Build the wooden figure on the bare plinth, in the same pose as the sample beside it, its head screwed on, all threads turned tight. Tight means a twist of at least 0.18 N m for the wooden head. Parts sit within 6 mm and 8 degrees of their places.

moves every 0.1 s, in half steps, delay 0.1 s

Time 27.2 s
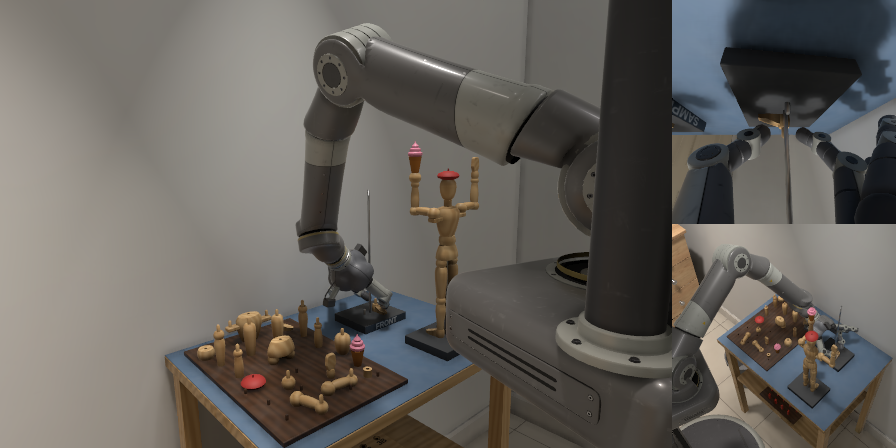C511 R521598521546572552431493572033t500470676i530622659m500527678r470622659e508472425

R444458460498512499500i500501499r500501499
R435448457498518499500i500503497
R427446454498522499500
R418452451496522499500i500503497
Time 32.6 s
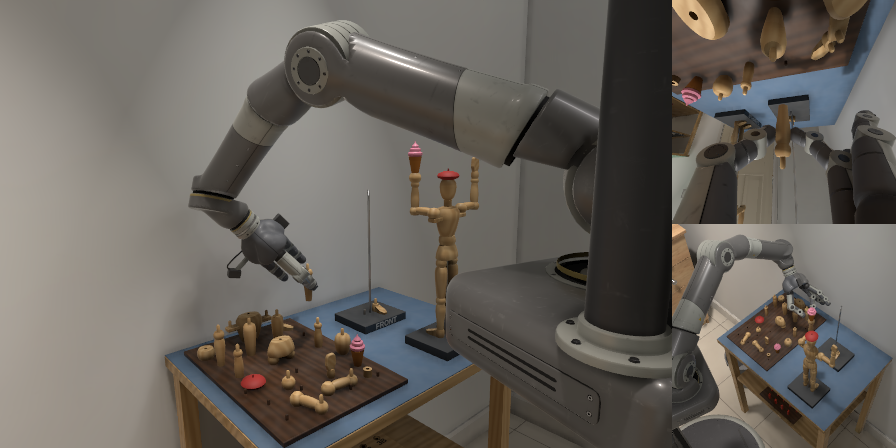C511 R482572493560573532458495591015t500478675i530601674m500517678r470595675e500473412

R537396505499494497500
R540396506501494498500
R544398508501494498500
R548402509499494497500
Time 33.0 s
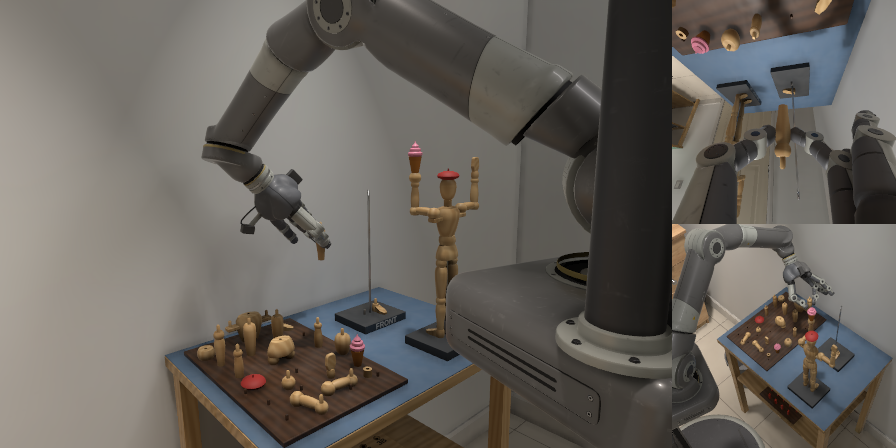C511 R490549495559573534454495589015t500478675i530601674m500517678r470595676e508456407

R553406513499494497500
R560410516501494498500
R565414520501492498500
R571420526501492498500
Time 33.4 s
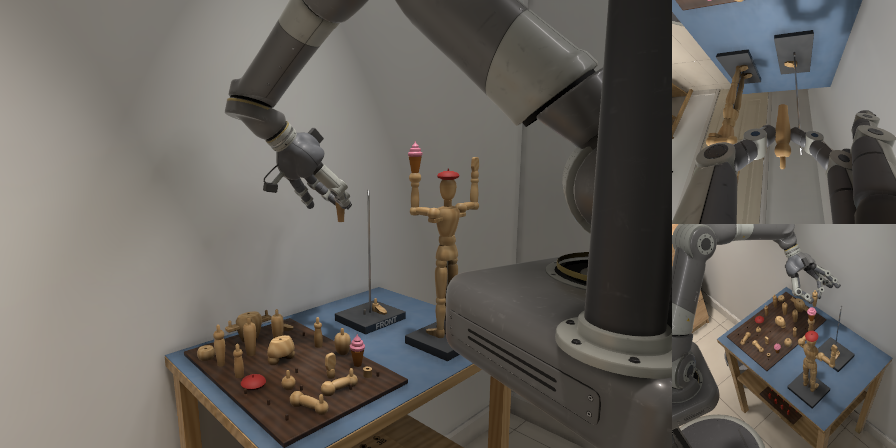C511 R502529498557573538449496586015t500478675i530601674m500517678r470595676e520441402

R576432537501494498500
R576446547499496497500
R566464558499496497500
R548488567501498498500
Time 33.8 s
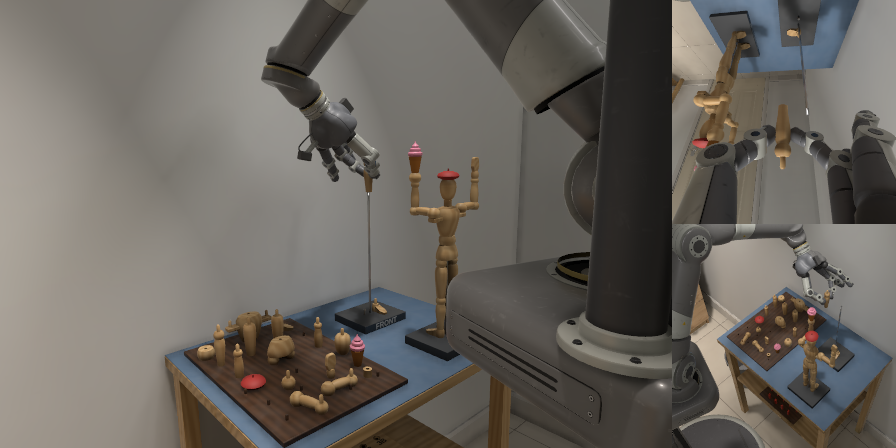C511 R519515507556572540445497583015t500478675i530601674m500517678r470595676e531433401

R526514569
R504534570
R495548554
R494558528
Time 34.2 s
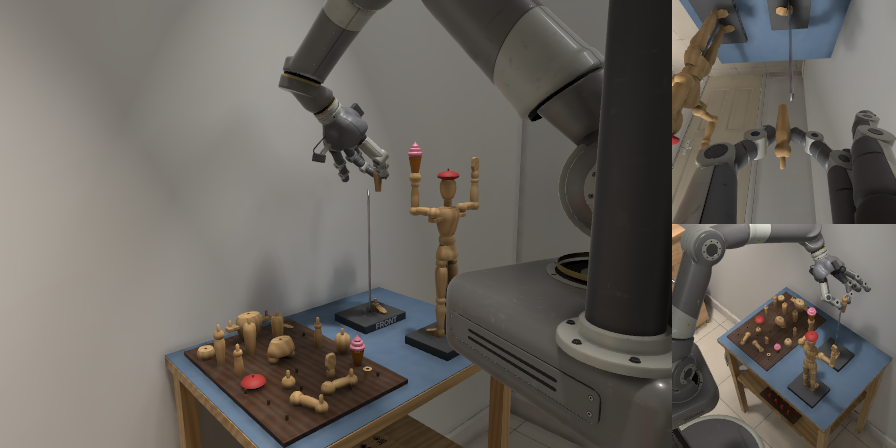C511 R523519521557572540445497583015t500478675i530601674m500517678r470595676e530437410

R495570507502498501500
R496588499
R496602499
R496610499
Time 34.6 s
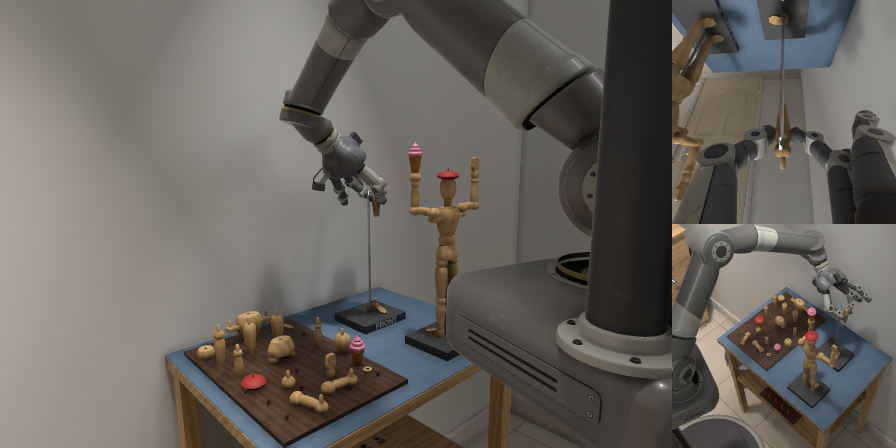C511 R522536523557572541444497583015t500478675i530601674m500517678r470595676e525444415

R497610497
R498608495e479542528
R499604497e480544527
R498600499
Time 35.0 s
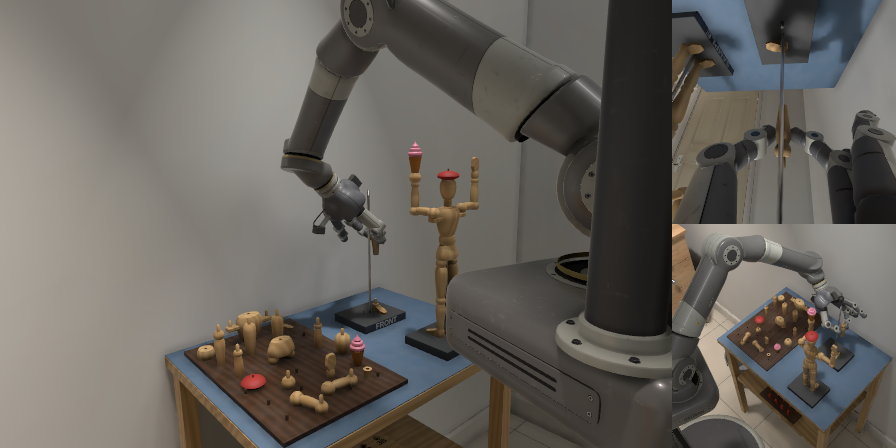C511 R522560523557572541444497583015t500478675i530601674m500517678r470595676e519453421

R499588497
R499572497
R499556497
R498542499
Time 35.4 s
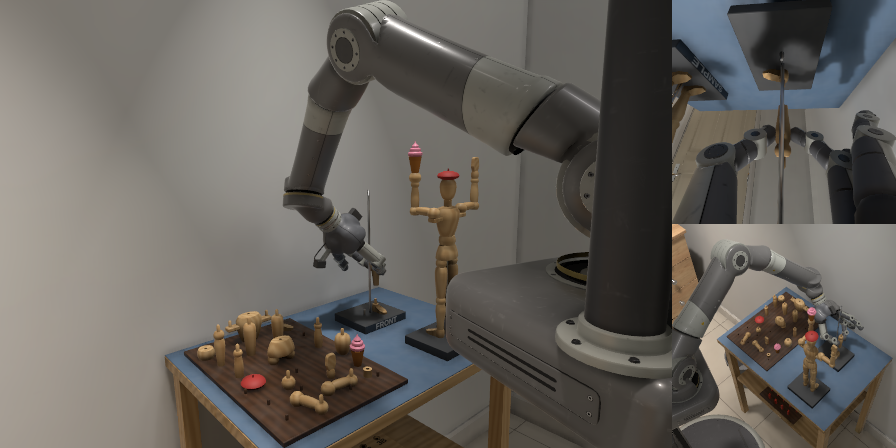C511 R521579523557572541444497583015t500478675i530601674m500517678r470595676e514464426

R498528499
R500516500
hold
hold
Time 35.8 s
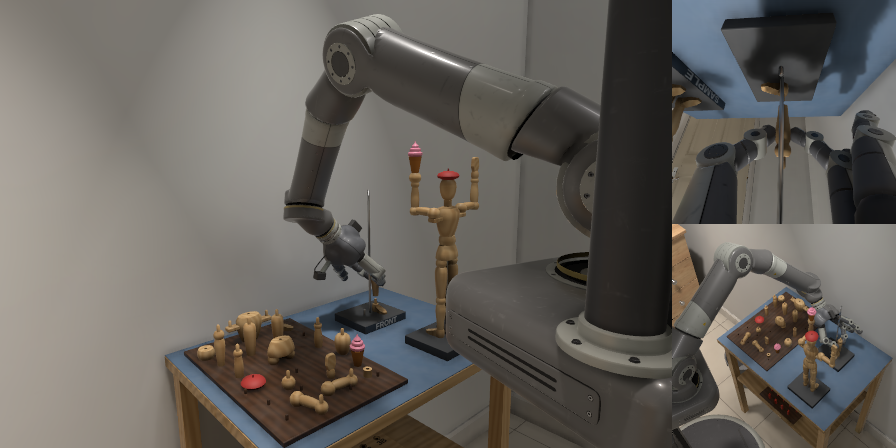C511 R521584523556572541444497583015t500478675i530601674m500517678r470595676e512468427

hold
hold
R501504498
R501506498499500502500
R499508497
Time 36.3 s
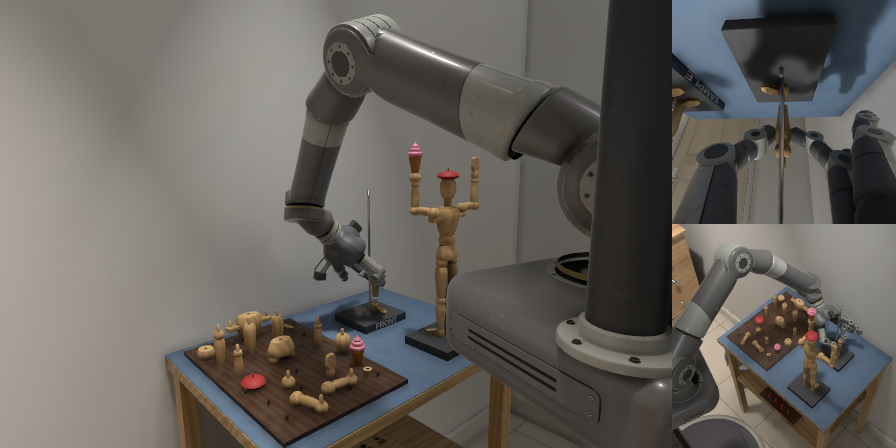C511 R521585522556572541444497583015t500478675i530601674m500517678r470595676e512468427

R500508500
R500508500
R500508500
R500510500
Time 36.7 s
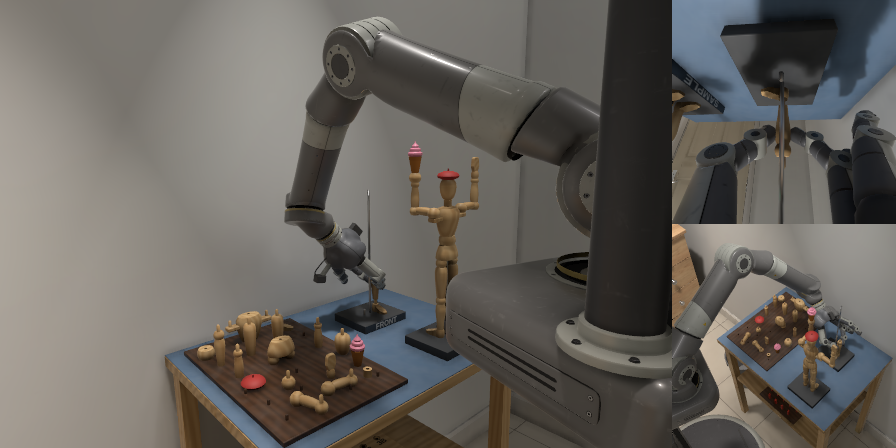C511 R521586522556572541444496583015t500478675i530601674m500517678r470595676e512469428

R500512500
R500512500
R500510500
R500506500
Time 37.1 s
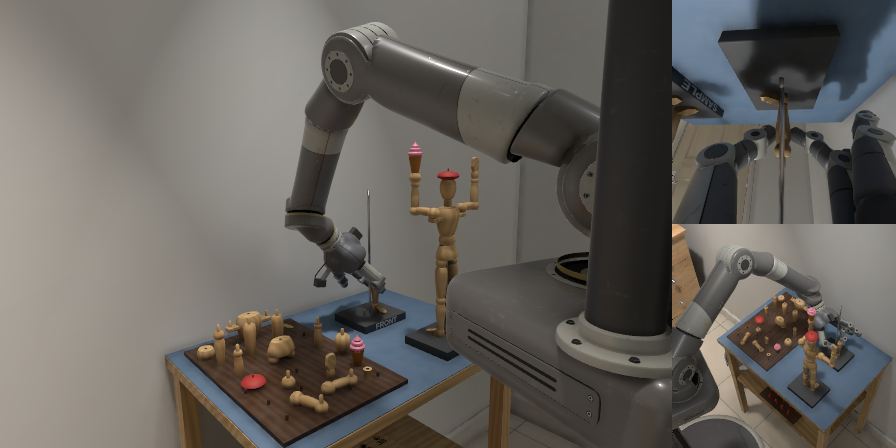C511 R521589522556572541444497583015t500478675i530601674m500517678r470595676e511471428

hold
R500502500
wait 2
Rt500506498i500504498m500492497
Rt500499500i500501500m500499500
Rt500498500m500501500
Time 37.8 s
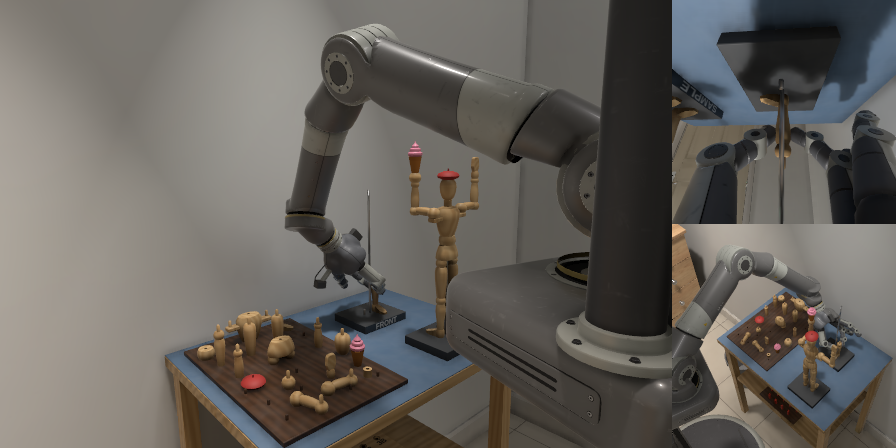C511 R521590522556572541444496583015t500478675i530602674m500517678r470595676e511471428

Rt500497500m500502500
Rt500496500m500504500
Rt500492500i500508495m500510500r500509496
Rt500492500i500516489m500510500r500519490
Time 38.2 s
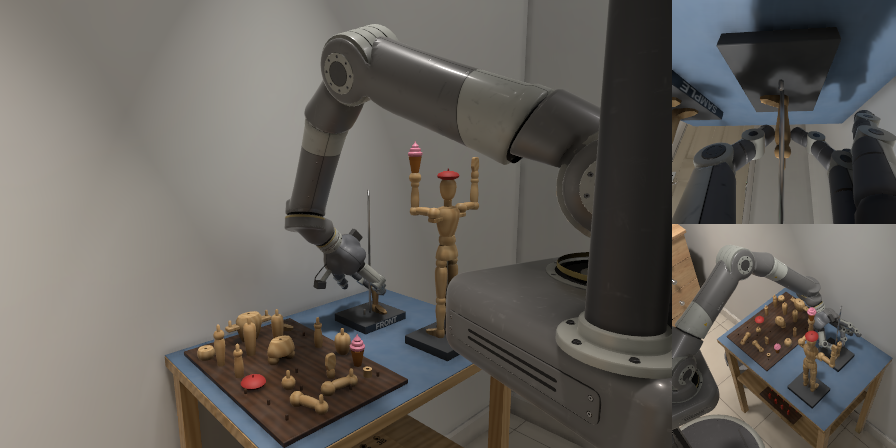C511 R521590522556572541444497583021t500475675i530600675m500520678r470595676e511471428

Rt500495500i500513491r500520489
Ri500515489r500517488
Rr500512491
R495496496i500509493r500509492
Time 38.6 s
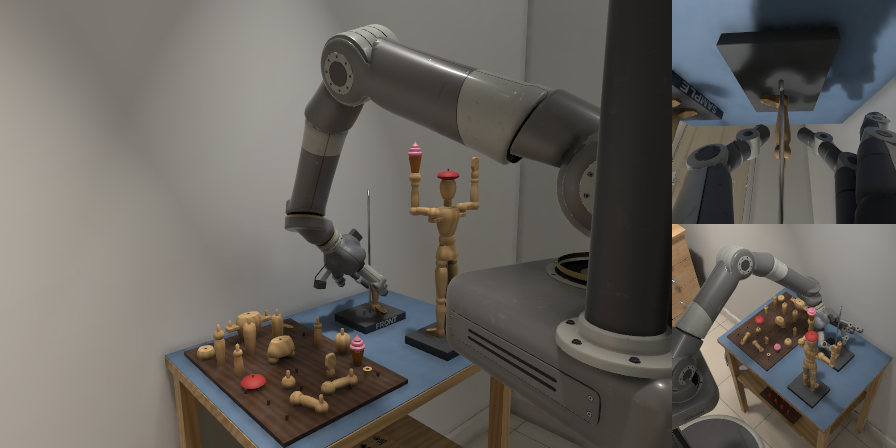C511 R521590522556572541444497583037t500469676i530611669m500529678r470615665e511471429

R483492489i500505496r500506495
R465488479499502502500i500506495r500502498
R450482469499506504500
R441476459496512505500i500504496r500505496
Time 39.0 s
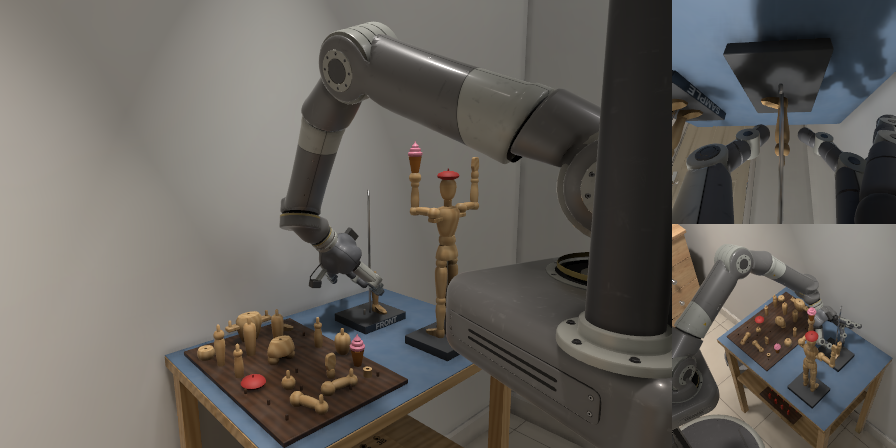C511 R517588520555573540444496583037t500469676i530621661m500529678r470621661e510471427

R431472451495518509500
R426472447493522512500
R424474446493524512500i500504496r500501499
R424476446493526514500i500503497
